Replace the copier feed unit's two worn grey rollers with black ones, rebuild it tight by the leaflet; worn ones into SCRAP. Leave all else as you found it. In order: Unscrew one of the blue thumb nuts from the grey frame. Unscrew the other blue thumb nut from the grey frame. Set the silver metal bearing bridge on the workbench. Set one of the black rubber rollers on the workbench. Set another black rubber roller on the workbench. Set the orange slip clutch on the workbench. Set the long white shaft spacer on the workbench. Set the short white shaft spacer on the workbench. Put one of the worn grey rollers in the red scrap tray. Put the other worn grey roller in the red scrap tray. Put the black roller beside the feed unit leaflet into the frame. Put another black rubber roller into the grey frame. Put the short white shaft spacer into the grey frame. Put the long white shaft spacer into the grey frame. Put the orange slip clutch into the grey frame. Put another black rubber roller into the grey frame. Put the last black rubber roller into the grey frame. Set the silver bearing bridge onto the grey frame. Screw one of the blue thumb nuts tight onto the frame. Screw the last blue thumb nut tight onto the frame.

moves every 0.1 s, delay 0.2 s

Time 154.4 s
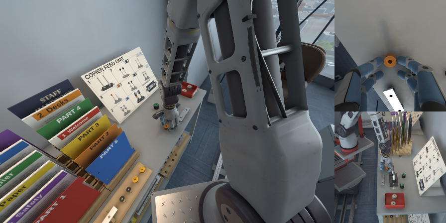C547 R504635353500600500439500579029t518477647i518522647m482522647r482478647e519485317 E491547

Rt500504499i500493498m500493498r500507498
Rt500513495i500480491m500480492r500520492
Rt500521490i500468484m500471485r500530485
R500499500t500517493i500475489m500481491r500520491
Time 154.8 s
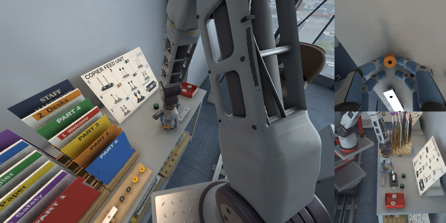C547 R504635353500600500439500579020t518481646i518517646m482509643r482491643e519485317 E491547

R500495500t500516494i500478491m500491497r500510497
R500489500t500513495i500481493m500494498r500506498
R500476501t500511496i500484494m500496499r500504499
R500463502t500509497i500487496m500499500r500501500
